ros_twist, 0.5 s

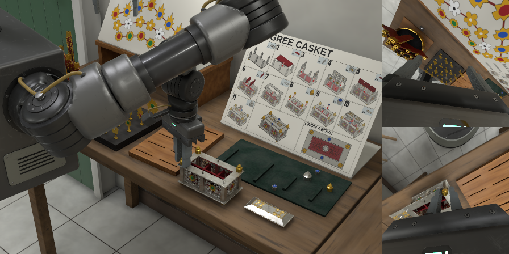R 398 -180 76, 0 0 -100, 6 100 0, 20. L 535 318 287, 0 0 -100, 64 -77 0, 110. Base. Camera -223 -975 788, 54 66 -52, 78 -63 1

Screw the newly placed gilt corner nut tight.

right_twist: {linear: {x: 0.000, y: -0.001, z: -0.001}, angular: {x: 0.00, y: 0.00, z: 0.00}}
right_gripper: {position: 0.000}
left_twist: {linear: {x: 0.000, y: 0.000, z: 0.000}, angular: {x: 0.00, y: 0.00, z: 0.00}}
left_gripper: {position: 0.110}
cmd_vel: {linear: {x: 0.000, y: 0.000}, angular: {z: 0.000}}
